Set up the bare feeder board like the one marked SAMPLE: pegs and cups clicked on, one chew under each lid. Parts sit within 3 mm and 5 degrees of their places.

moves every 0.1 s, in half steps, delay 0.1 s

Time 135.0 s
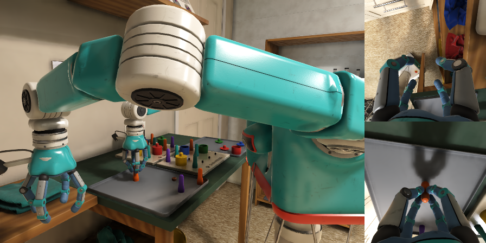C509 R458580458500600500593500537013t500488624i512500624m500513625r486500624e505516513 L438564361500600499400500493060t500537623i537500623m500463623r463500623e495495320

R500480500t500535466i457500446m500456446r544500447
R504462502t500533468i458500448m500457448r543500449
R517448514t500533469i458500450m500457449r543500450
R527440529
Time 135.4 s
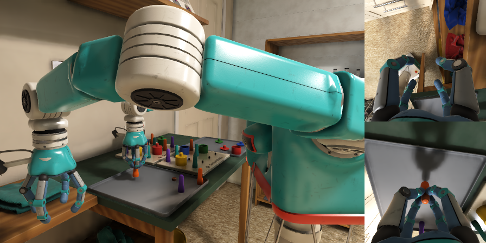C509 R459573460500600500593500537009t500490622i510500622m500512623r488500622e505513515 L437564361500600499400500493060t500537623i537500623m500463623r463500623e495495320

R538436541t500532470
R542436543
R539442540
R534452534
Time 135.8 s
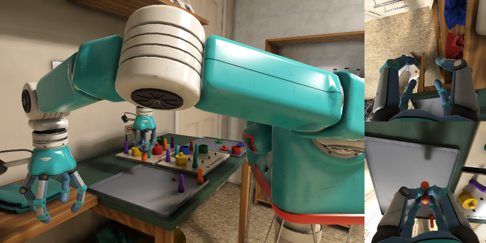C509 R466562467500600500593500537009t500490622i510500622m500512623r488500622e510507523 L438564361500600499400500493060t500537623i537500623m500463623r463500623e495495320

R526466528
R520478520
R512488511
R507492505
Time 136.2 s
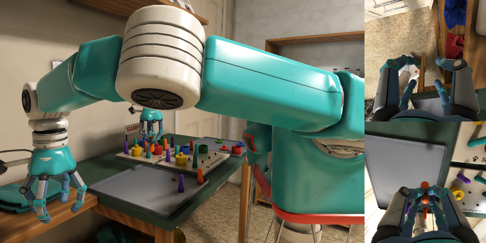C509 R471556473500600500593500537009t500490622i510500622m500512623r488500622e516503530 L438564361500600499400500493060t500537623i537500623m500463623r463500623e495495320

hold
hold
hold
B496500496
B483500484
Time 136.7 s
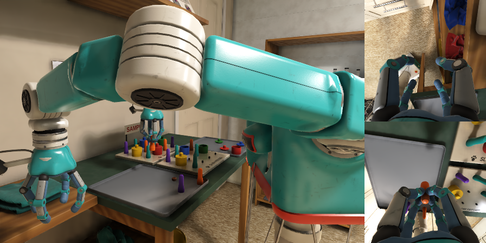C509 R472556473500600500593500537009t500490622i510500622m500512623r488500622e517503530 L438564361500600499400500493060t500537623i537500623m500463623r463500623e496495320

B469501469
R513492502 L510490502 B460500460
L507492502 B460499460
B468498462
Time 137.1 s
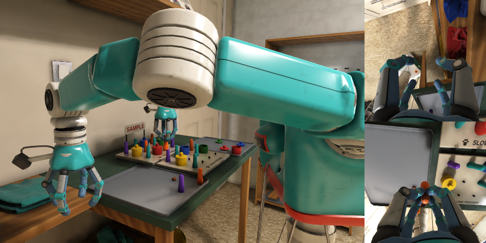C509 R488555478500600500595500531009t500490622i510500622m500512623r488500622e535503532 L446564368500600499400500499060t500537623i537500623m500463623r463500623e501495324

B484497471
hold
R494500500 L496500498
hold
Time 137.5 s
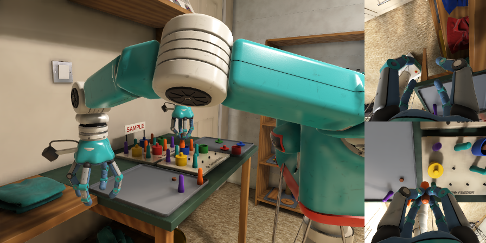C509 R499556484501600500597500525009t500490622i510500622m500512623r488500622e551503535 L451565378500600499400500506060t500537623i537500623m500463623r463500623e503495329

hold
hold
hold
hold
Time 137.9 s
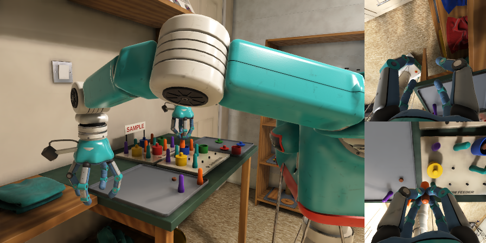C509 R500556484500600500597500524009t500490622i510500622m500512623r488500622e551503535 L451564377500600499400500506060t500537623i537500623m500463623r463500623e503495329

Rt500532471m500457448
hold
R503498500 B500500500
R513500512
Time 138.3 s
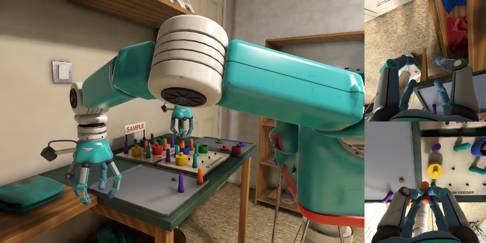C509 R500556484500600500597500524009t500490622i510500622m500511623r488500622e551503535 L451564377500600499400500506060t500537623i537500623m500463623r463500623e503495329

R528502526
R545506543
R558512556
R563518565
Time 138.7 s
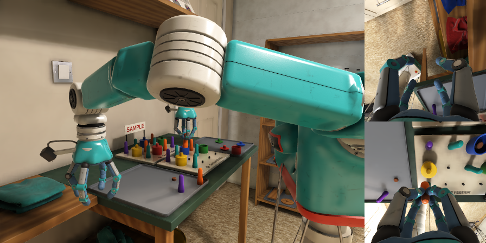C509 R505557489500600500597500524009t500490622i510500622m500511623r488500622e556503540 L451564377500600499400500506060t500537623i537500623m500463623r463500623e503495329

R568520568
R569520570
R568520568
R562518560
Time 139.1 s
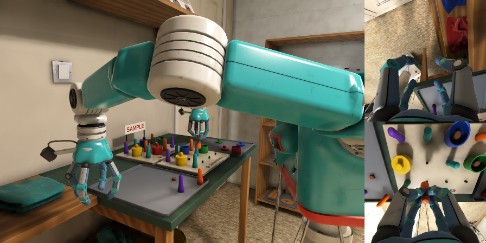C509 R521562505500600500597500524009t500490622i510500622m500511623r488500622e579503552 L451564377500600499400500506060t500537623i537500623m500463623r463500623e503495329

R553516550
R537514534
R522514520
R509512508
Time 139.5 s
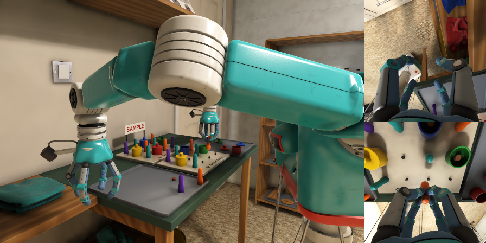C509 R531566515500600500597500524009t500490622i510500622m500511623r488500622e590502555 L451564377500600499400500506060t500537623i537500623m500463623r463500623e503495329

R503506503
hold
hold
R502498499
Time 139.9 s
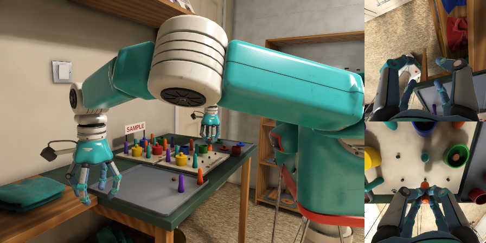C509 R531568515501600500597499524009t500490622i510500622m500511623r488500622e590502555 L451564378500600499400500506060t500537623i537500623m500463623r463500623e503495329

hold
hold
R501506502
R501516502
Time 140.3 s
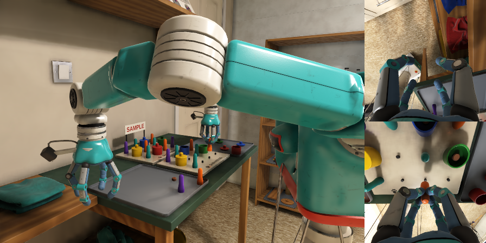C509 R531568515501600500597499524009t500490622i510500622m500511623r488500622e590502555 L451564377500600499400500506060t500537623i537500623m500463623r463500623e503495329

R500522500502500499500
R502522499
R502518499502500499500
R503514500t500532472m500457447
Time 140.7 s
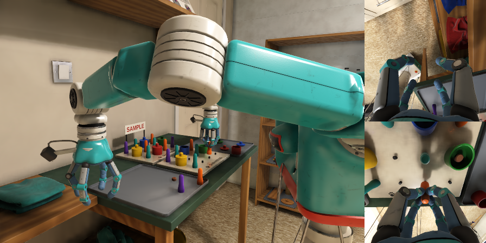C509 R531572515501600501597499525009t500490622i510500622m500511623r488500622e589504555 L451564377500600499400500506060t500537623i537500623m500463623r463500623e503495329

R501512502
R502514499
R502516499
R503520500
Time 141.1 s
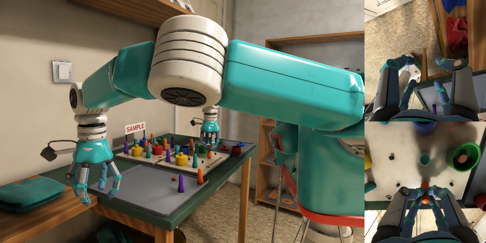C509 R531575515501600501597498525009t500490622i510500622m500511622r488500622e588506555 L451564377500600499400500506060t500537623i537500623m500463623r463500623e503495329

R501526502e494504500
R501526502t500533469m500457450
R503520500
hold
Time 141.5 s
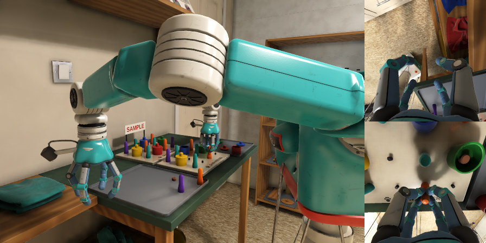C509 R531577515501600501597499524008t500490622i510500622m500511622r488500622e587505555 L451564377500600500400500506060t500537623i537500623m500463623r463500623e503495329

hold
R502504499
R502492499
R502492499
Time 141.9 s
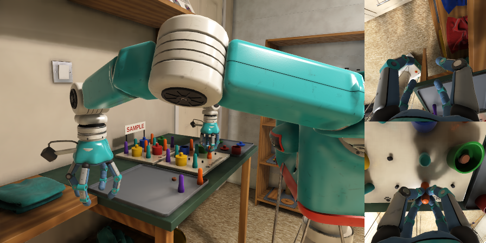C509 R531577515502600501597498524009t500490622i510500622m500511622r488500622e587505555 L451565378500600499400500506060t500537623i537500623m500463623r463500623e503495329

R502492499
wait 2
Rt500527479i463500465m500462465r537500466
R502494499t500510494i484500491m500484491r516500491
Rt500499500i501500500m500501500r499500500
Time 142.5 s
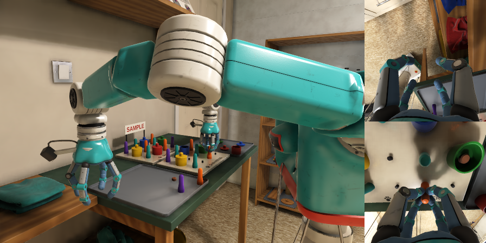C509 R531577515502600501597498525009t500490622i510500622m500512623r488500622e587505555 L451564378500600499400500506060t500537623i537500623m500463623r463500623e503495329

Rt500498500i502500500m500502500r498500500
Rt500497499i502500499m500502499r498500499
R502492499t500501499i498500499m500498499r501500499
R502474499t500496499i504500499m500504499r497500499
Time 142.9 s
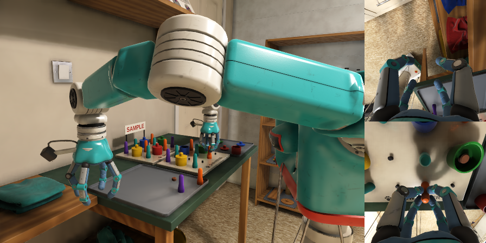C509 R531576515502600501597498525015t500486622i514500623m500515623r485500623e587505555 L451564377500600499400500506060t500537623i537500623m500463623r463500623e503495329

R504454502t500495501i507500500m500506500r495500501
R516436513500502500500t500485502i517500500m500516500r487500501
R533428527t500479502i522500501m500521500r479500501
R557448546500504500500t500481500i519500500m500519500r480500500
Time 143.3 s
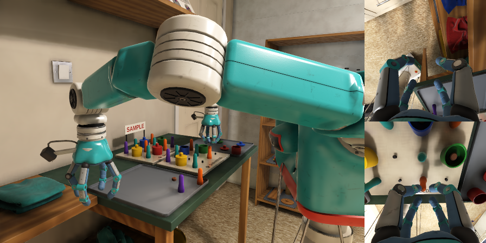C509 R533566517501600501597499524032t500478623i523500623m500523623r479500623e591501555 L451564377500600499400500506060t500537623i537500623m500463623r463500623e503495329

R574478563498506501500t500488500r486500500
R582508569498506501500i506500500m500506500
R582526569500506500500t500498500
R578540567500506500500
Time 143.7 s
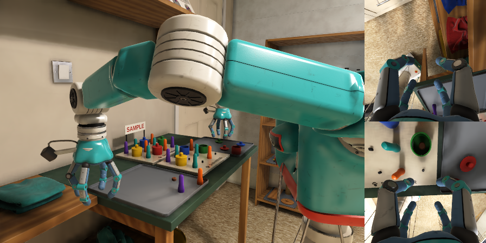C509 R550564532501600500598499519063t500462623i538500623m500538623r462500623e616492554 L451564378500600499400500506060t500537623i537500623m500463623r463500623e503495329

R574544563501504502500
R566540557501504502500
R556534547500506500500e543488482
R540526534
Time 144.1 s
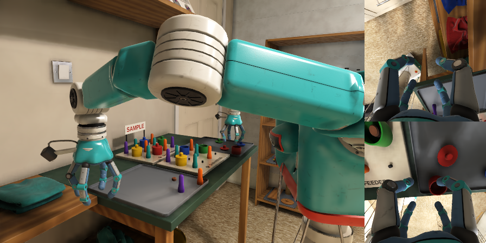C509 R563572543500600501599500516064t500462623i538500623m500539623r462500623e627487550 L451564377500600499400500506060t500537623i537500623m500463623r463500623e503495329

R525516523498502501500
R515510511500502500500
R505506503
hold
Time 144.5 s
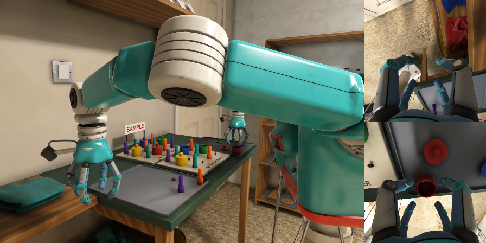C509 R568576547500600500599500514064t500461623i538500623m500539623r462500623e631486548 L451564377500600499400500506060t500537623i537500623m500463623r463500623e503495329

hold
hold
R503508500
R504518502
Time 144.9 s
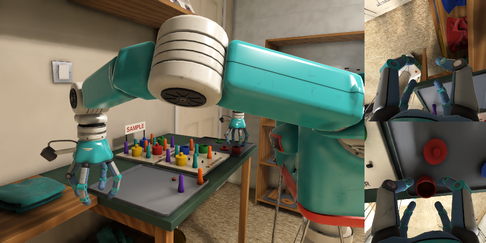C509 R568577547500600500599500514064t500461623i538500623m500539623r462500623e630487548 L451564377500600499400500506060t500537623i537500623m500463623r463500623e503495329

R504530502
R503534500t500504500i496500500m500496500r504500500
R502528499t500505500i495500500m500495500r505500500
R502518499i495500500r505500500
